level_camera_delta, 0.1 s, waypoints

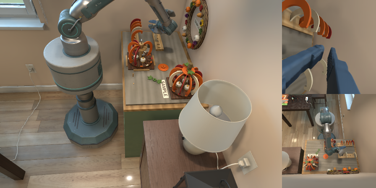R 119 714 1270, -41 37 83, 12 -89 45, 14. Base. Camera 1755, 5 77 63, 100 -6 0

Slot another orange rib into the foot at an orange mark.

R424517495425501469500 B501500500
